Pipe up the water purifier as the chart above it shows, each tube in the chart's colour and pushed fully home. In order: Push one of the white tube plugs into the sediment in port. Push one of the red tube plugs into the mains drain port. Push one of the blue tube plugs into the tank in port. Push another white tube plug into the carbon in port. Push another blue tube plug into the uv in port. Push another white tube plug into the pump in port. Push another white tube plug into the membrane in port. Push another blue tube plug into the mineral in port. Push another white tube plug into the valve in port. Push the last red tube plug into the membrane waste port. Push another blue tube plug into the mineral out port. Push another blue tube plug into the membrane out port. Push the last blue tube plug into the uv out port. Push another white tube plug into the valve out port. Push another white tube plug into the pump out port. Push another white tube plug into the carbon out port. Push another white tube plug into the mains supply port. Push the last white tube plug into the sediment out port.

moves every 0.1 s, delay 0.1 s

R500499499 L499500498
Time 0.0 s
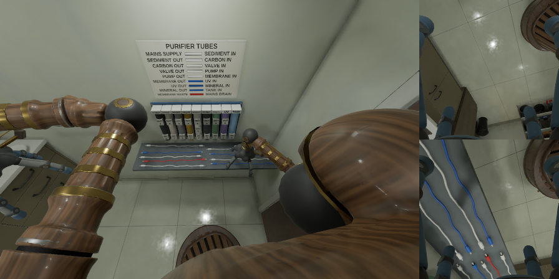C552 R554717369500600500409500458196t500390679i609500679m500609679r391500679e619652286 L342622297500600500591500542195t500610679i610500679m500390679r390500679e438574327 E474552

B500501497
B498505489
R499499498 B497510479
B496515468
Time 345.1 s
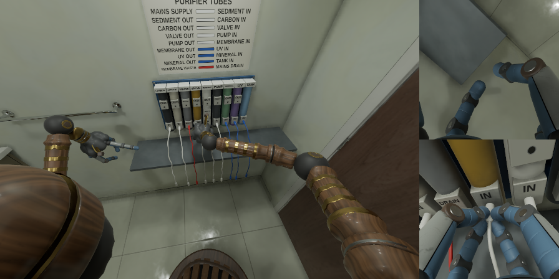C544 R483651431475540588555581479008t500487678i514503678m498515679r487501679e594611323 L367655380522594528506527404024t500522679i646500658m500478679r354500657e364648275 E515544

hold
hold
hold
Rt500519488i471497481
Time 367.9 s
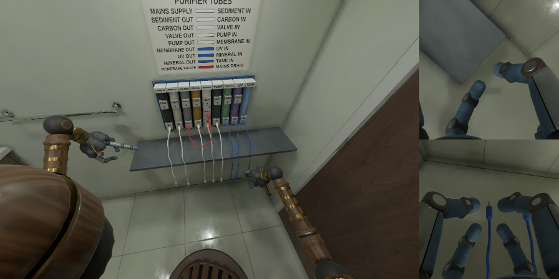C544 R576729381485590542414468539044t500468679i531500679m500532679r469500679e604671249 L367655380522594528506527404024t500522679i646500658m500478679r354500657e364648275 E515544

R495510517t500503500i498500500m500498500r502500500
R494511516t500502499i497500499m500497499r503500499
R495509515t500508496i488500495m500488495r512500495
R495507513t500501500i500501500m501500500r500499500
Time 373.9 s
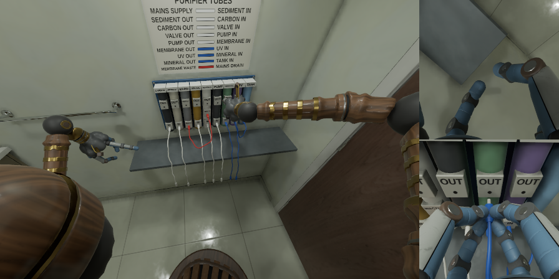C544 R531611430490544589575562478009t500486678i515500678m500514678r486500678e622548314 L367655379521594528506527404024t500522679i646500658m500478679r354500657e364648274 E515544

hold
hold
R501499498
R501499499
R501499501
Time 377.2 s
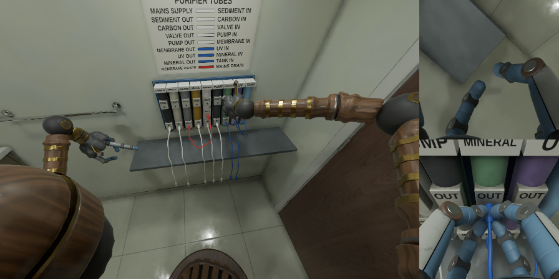C544 R530611437490543590575563479013t500484679i517500679m500517678r484500679e619550316 L367655379522594528506527404024t500522679i646500658m500478679r354500657e364648274 E515544

Rt500499499i502500499m500502499r498500499
R501499499t500494500i505500500m500506500r494500500
Rt500487500i512500500m500512501r488500501
Rt500488501i511500501m500510501r489500501
hold
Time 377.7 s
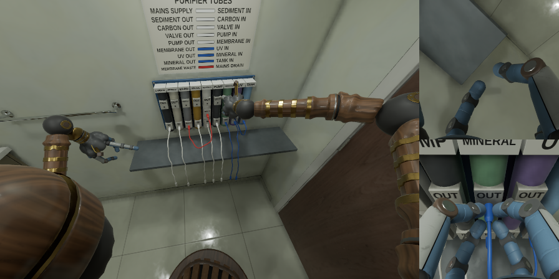C544 R530611438490543590575563478026t500477678i522500678m500523678r478500678e619550316 L367655379522594528506527404024t500522679i646500658m500478679r354500657e364648274 E515544

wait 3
Rt500501500m500501500
R501499499
hold
hold
R501497498
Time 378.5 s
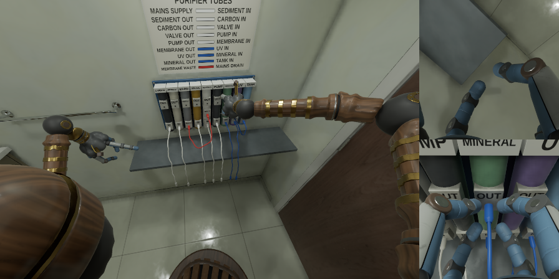C544 R530611438490543590575563478040t500471679i529500679m500530679r471500679e619550316 L367655379522594528506527404024t500522679i646500658m500478679r354500657e364648274 E515544

R501495496
R501492494
R502488491
R502480486
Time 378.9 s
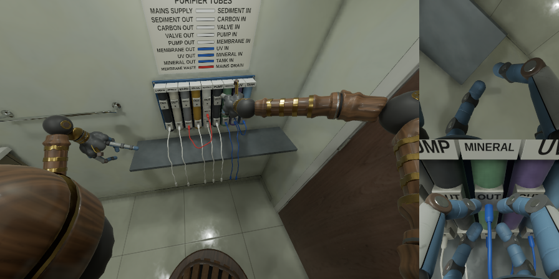C544 R530609436490543590575563478040t500471679i529500679m500530679r471500679e620549316 L367655379522594528506527404024t500522679i646500658m500478679r354500657e364648274 E515544

R503473480
R505471472499503502500
R506472464498506506500t500498500i502500500m500502500r497500500
R508482457498510511500
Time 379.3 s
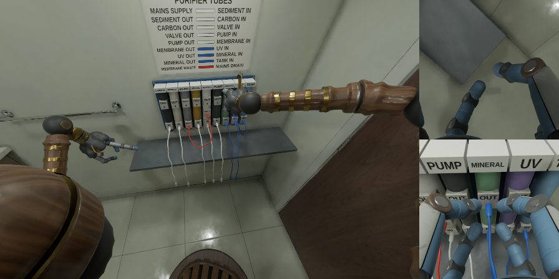C544 R532598426491543590572565476040t500471679i530500679m500530679r471500679e623540311 L367655379522594528506527404024t500522679i646500658m500478679r354500657e364648274 E515544

R511493453497515515500t500498500
R513506449495519518500
R513514447494522521500
R513518446495524523500
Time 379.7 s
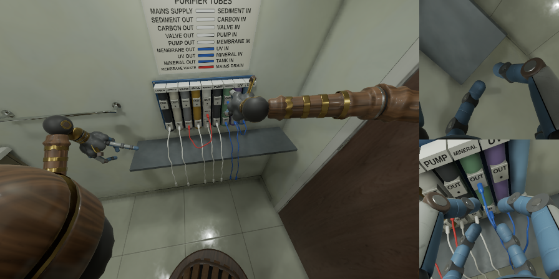C544 R536597405501547588547578458044t500468679i531500679m500532679r468500679e630541306 L367655379522594528506527404024t500522679i646500658m500478679r354500657e364648275 E515544

R513520448495524523500
R512526454494524522500
R512533462494524522500
R511541472494524523500
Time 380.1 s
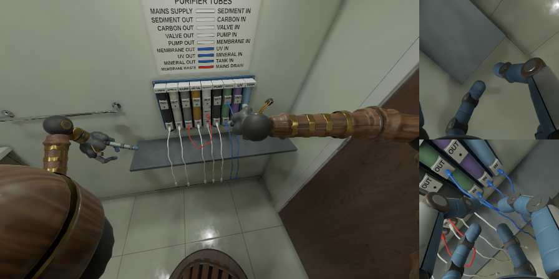C544 R542607384513557581500582443044t500468679i531500679m500532679r468500679e634556306 L367655379522594528506527404024t500522679i646500658m500478679r354500657e364648275 E515544

R510549481494524523500
R509555487494524522500
R509556490494523522500
R509556491494523522500e501560486
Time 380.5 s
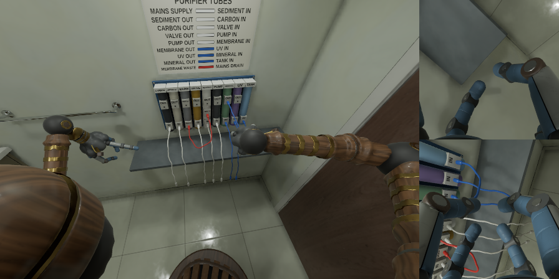C544 R546633375518570569446566447044t500468679i531500679m500532679r468500679e635588304 L367655379522594528506527404024t500522679i646500658m500478679r354500657e364648274 E515544

R509557491494523522500e501560480
R509557490495523523500e501561473
R509556491495523523500e501561467
R509555492495522522500
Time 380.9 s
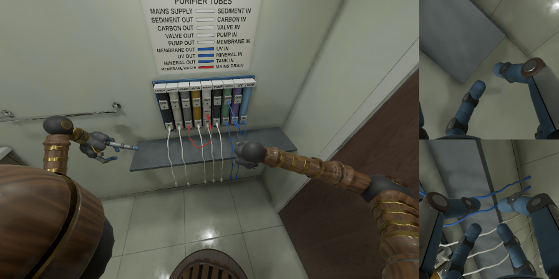C544 R550656372515580558415540466044t500468679i531500679m500532679r468500679e636609297 L367655379522594528506527404024t500522679i646500658m500478679r354500657e364648274 E515544

R509557492495521522500
R509558495495521521500
R508558499495520519500
R507560503496518518500
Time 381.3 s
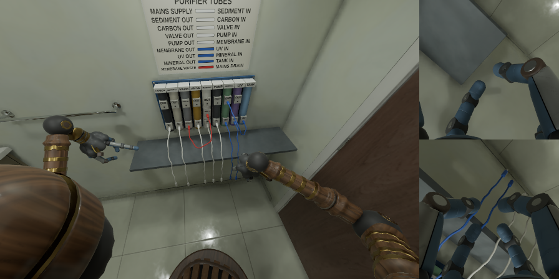C544 R553682370504588548400507496044t500468679i531500679m500532679r468500679e634635278 L367655379522594528506527404024t500522679i646500658m500478679r354500657e364648275 E515544

R507561506497517517500
R507561508497516516500
R506561509497515515500e480528475
R505554508498513514500e481523481
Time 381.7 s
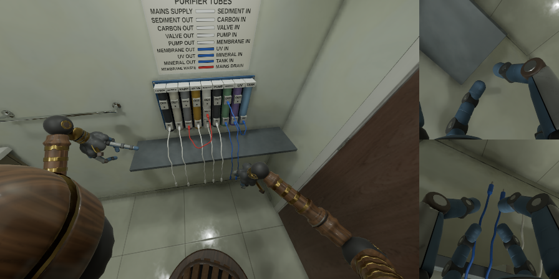C544 R555710373493590543404482522044t500468679i531500679m500532679r468500679e626652263 L367655380522594528506527404024t500522679i646500658m500478679r354500657e364648275 E515544

R505545506498511512500
R504531504499508508500
R503519503500505504500
R502509501500503502500
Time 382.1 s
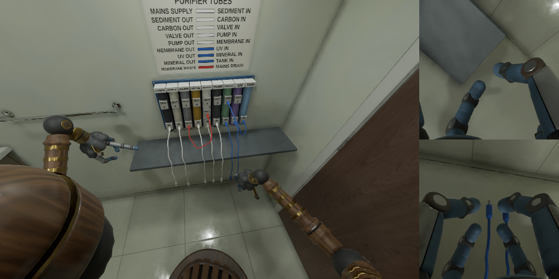C544 R556728375485590542413468537044t500468679i531500679m500532679r468500679e619661256 L367655379522594528506527404024t500522679i646500658m500478679r354500657e364648275 E515544

hold
hold
hold
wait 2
R499501503
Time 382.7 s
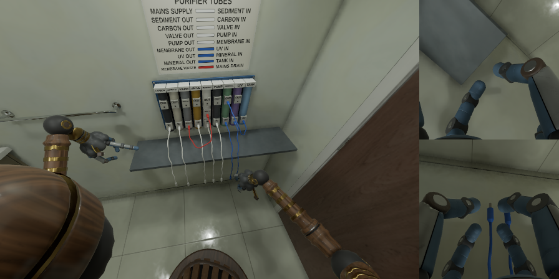C544 R556730376485590542414467539044t500468679i531500679m500532679r468500679e617662255 L367655380522594528506527404024t500522679i646500658m500478679r354500657e364648275 E515544

R497503508499499500500
R494505513
R493507517499500499500t500503500i498500500m500498500r502500500
R494508517t500502499i497500499m500498499r503500499
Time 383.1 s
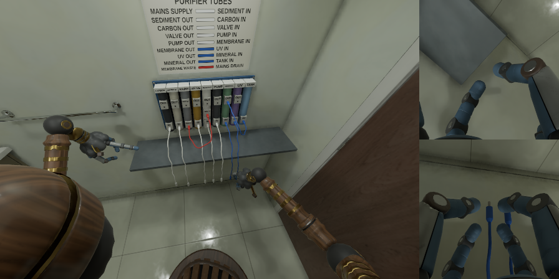C544 R554732381485590540413468539044t500468679i531500679m500532679r468500679e616661260 L367655380521594528506527404024t500522679i646500658m500478679r354500657e364648275 E515544

R495507514t500508496i488500495m500488495r512500495
R496506512t500502500i498500500m500497500r503500500
R496506511t500505498i493500497m500493497r507500497
R497505508t500497502i504500503m500504503r496500503
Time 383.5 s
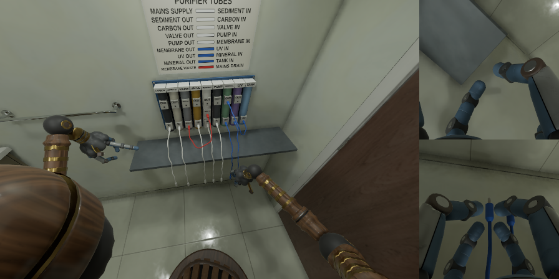C544 R552736387486591540413469539032t500474677i525500677m500525677r475500677e612660267 L367655379521594528506527404024t500522679i646500658m500478679r354500657e364648275 E515544

R498503505t500501499i497500499m500498499r502500499
R500501502500500500500t500507497i490500495m500490495r510500495
R500499500499500499500t500502501i499500501m500499501r501500501
Ri502500504
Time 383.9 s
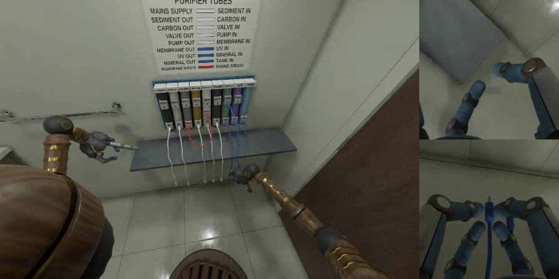C544 R551737390486591540413469539022t500478675i519500674m500520674r480500674e611659270 L367655379522594528506527404024t500522679i646500658m500478679r354500657e364648275 E515544

R500499499498499500500t500499503i503500504m500503504r497500504
R501499499497499499500t500503501i498500501m500499502r501500502
R501499500496500498500t500504500i495500500m500497501r503500501
R501499500495501498500t500505500i495500500m500495500r505500500
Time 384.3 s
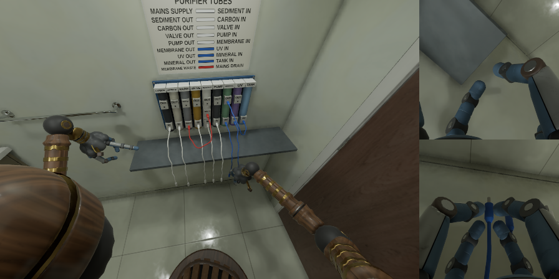C544 R551737389487592536412472539025t500478679i521500679m500523679r477500679e611658273 L367655379522594528506527404024t500522679i646500658m500478679r354500657e364648275 E515544

R500498500494500498500t500505500i495500500m500494500r506500500
R500499500494500498500t500505500i495500500m500494500r506500500
R500499501495500499500t500505500i495500500m500494500r506500500
Rt500505500i494500500m500496500r504500500
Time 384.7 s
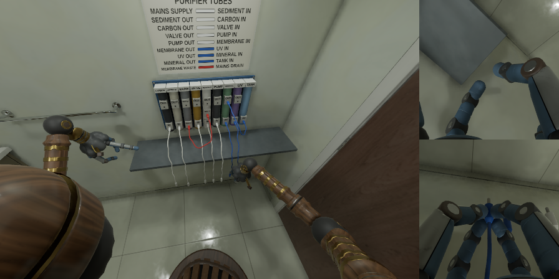C544 R551737390490596528412478542013t500484679i516500679m500517680r483500680e609655279 L367655379521594528506527404024t500522679i646500658m500478679r354500657e364648275 E515544

R500499499499500500500t500505497i491500495m500491495r509500495
R500499498t500514492i479500488m500478488r521500488
Rt500521488i470500480m500469480r531500480
Rt500521487i469500479m500468479r532500479
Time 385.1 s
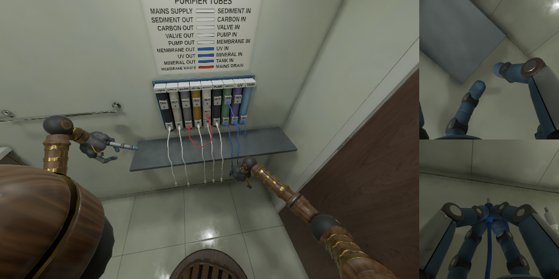C544 R551737390490596526412479542009t500486679i513500679m500515680r485500680e609654281 L367655379522594528506527404024t500522679i646500658m500478679r354500657e364648275 E515544

hold
hold
R501494497500497498500
R503488494501494495500
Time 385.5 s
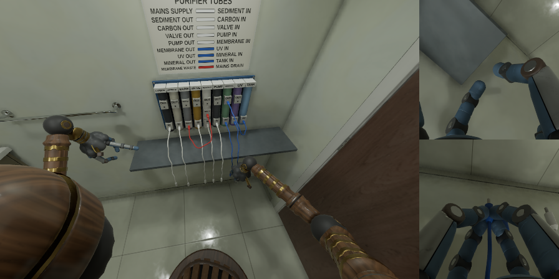C544 R551737389490596526411480542008t500487679i513500679m500515680r485500680e609654281 L367655379522594528506527404024t500522679i646500658m500478679r354500657e364648274 E515544

R504481492502491492500e512490504
R505474489503487489500e516485506
R506465485503482485500
R507458481504478482500
